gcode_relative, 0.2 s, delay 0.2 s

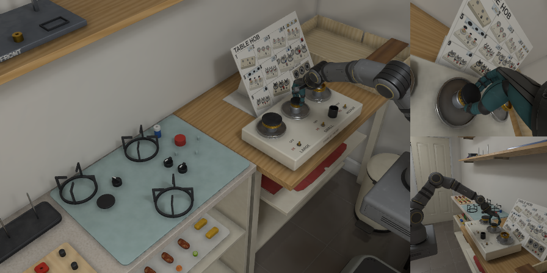R 592 -59 116, 3 1 -100, 84 -54 2, 41, tips 13 9 105, 17 63 105, 4 61 105. Base. Camera -125 1163 1159, 53 -53 -66, -72 -69 -3

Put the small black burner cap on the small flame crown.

G91 G1 X-0.1 Y0.4 Z2.4 A0.0 B0.0 C0.0 S43.2
M100 (thumb) -1.3 -13.3 1.1
M100 (index) 0.7 11.1 1.9
M100 (middle) -0.5 4.1 0.8
